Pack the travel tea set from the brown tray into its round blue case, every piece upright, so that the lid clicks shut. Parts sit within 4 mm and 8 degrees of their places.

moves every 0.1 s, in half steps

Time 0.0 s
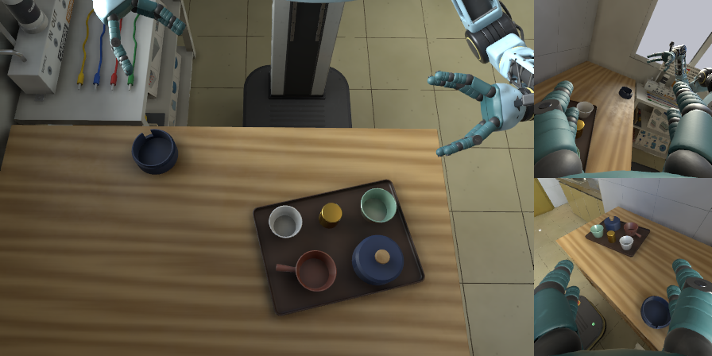C570 R446674385562550439428505431112t519434631i519566631m481566631r481434631e425705465 L581669344401507491489466593112t519566631i519434631m481434631r481566631e634705414

R501498502 L501498502
B500505503
B500517512
R505498502 B500532524
B499545533
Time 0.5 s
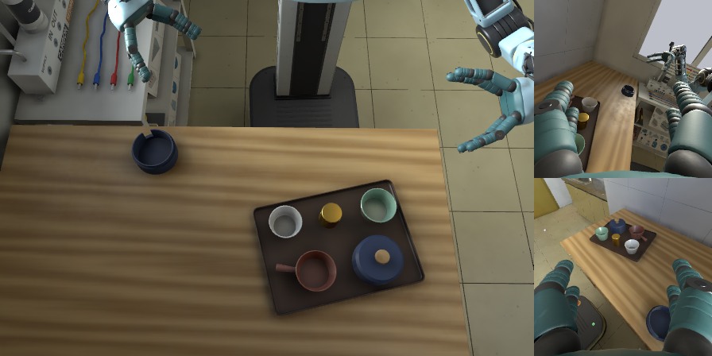C570 R458674381565549442432506427112t519434631i519566631m481566631r481434631e432705461 L594669346401507486484466593112t519566631i519434631m481434631r481566631e642705418

B499553538
L506500504 B499554538
B499548535
B500537527
B500522516
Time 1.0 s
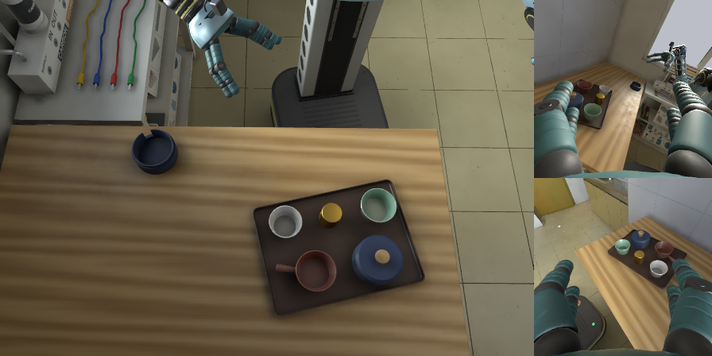C570 R496673373571550451441505420112t519434631i519566631m481566631r481434631e459705449 L635669356404507474473466590112t519566631i519434631m481434631r481566631e673705433

hold
hold
hold
hold
hold
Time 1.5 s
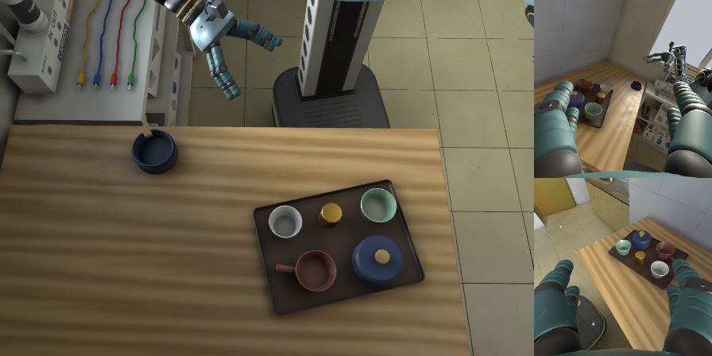C570 R495674373572550451441505419112t519434631i519566631m481566631r481434631e461705448 L635669356404507474473466590112t519566631i519434631m481434631r481566631e675705434

hold
hold
hold
hold
hold
hold
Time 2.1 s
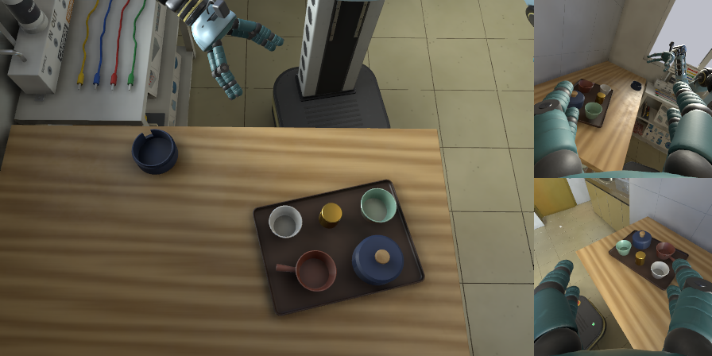C570 R495674373572550451441505419112t519434631i519566631m481566631r481434631e461705448 L635669356404507474473466590112t519566631i519434631m481434631r481566631e675705434

R507510484500504502500t500505500i500495500m500495500r500505500
R515522464503508504500
R528538437505516505500t500505500
R536552415507522507500t500504501i500494502m500494502r500506502
R543562400508526509500t500512502i500481503m500481503r500519503
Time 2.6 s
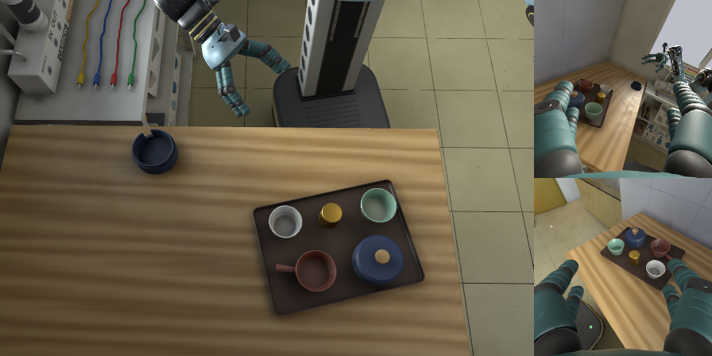C570 R499679365567553448436506423104t519440631i519560632m481560632r481440632e460704447 L635669356404507474473466590112t519566631i519434631m481434631r481566631e675705434

R544566393508526509500t500504500i500494501m500494501r500506501
R545568391508528509500t500508501i500487501m500487501r500513501
R545568391508528509500t500493498i500510497m500510497r500490497
R547568389508528511500e458426433
R547566391508528511500e459408418
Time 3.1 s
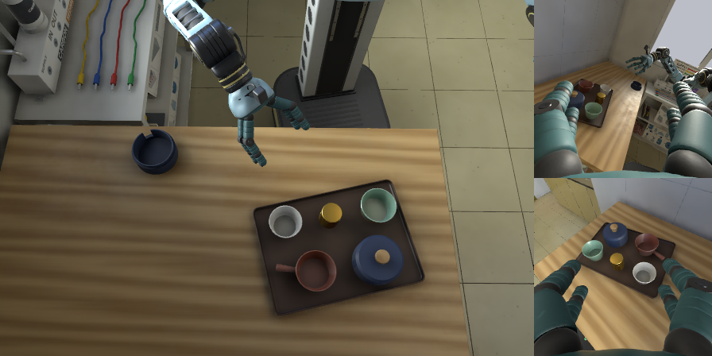C570 R508693340553561441422507437099t519442631i519557632m481557632r481443632e453694438 L635669356404507474473466590112t519566631i519434631m481434631r481566631e675705434

R544564395508526509500
R538562403505526507500t500499500e482408410
R530560406505526507500i500501500m500501500r500499500e512472408
R529562400506528509500e549538398
R536564395508528509500e576572391
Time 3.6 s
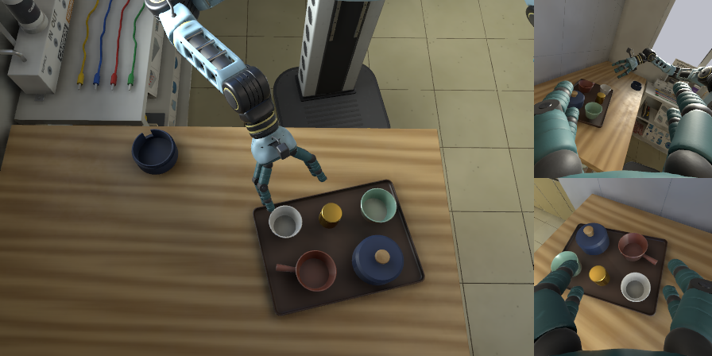C570 R515705322540567438413507451104t519440631i519560631m481560631r481440631e451683420 L635669356404507474473466590112t519566631i519434631m481434631r481566631e675705435

R547564389508528511500e594574387
R553564387508526511500
R555564387506526511500
R553564389506526511500
R552564392506528511500
